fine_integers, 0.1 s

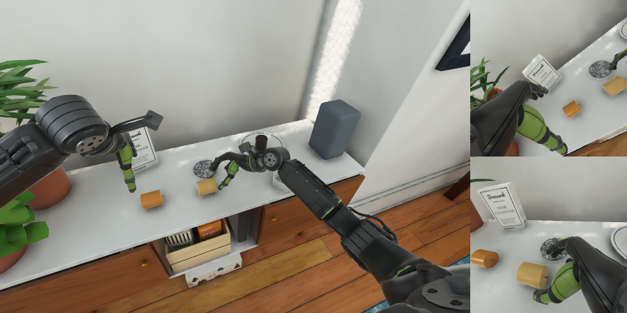R 583 -141 57, -1 71 -70, 100 1 -1, 74, tips 15 2 124, 23 92 126, 6 92 125, -10 41 66, -22 39 59. L 525 80 230, 0 0 -100, -100 0 0, 96, tips 15 12 123, 21 -106 124, 4 -106 125, -13 -107 122, -28 -104 102. Camera 111 -30 593, 69 -26 -68, -35 -94 0
58285,-14149,5711,-17492,-17543,-7256,7445,1494,211,12447,2346,9156,12574,639,9157,12503,-978,4054,6586,-2167,3942,5901,52457,7987,23043,22223,-22198,-30,9600,1509,1197,12309,2108,-10567,12423,399,-10621,12529,-1252,-10688,12155,-2813,-10439,10221

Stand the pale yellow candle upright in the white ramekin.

58226,-12939,3426,-17500,-17610,-7306,7455,1498,214,12451,2344,9174,12572,638,9162,12498,-981,4023,6548,-2138,3958,5843,52465,7986,23037,22223,-22188,-50,9600,1509,1197,12309,2108,-10567,12423,399,-10621,12529,-1252,-10688,12155,-2813,-10439,10221
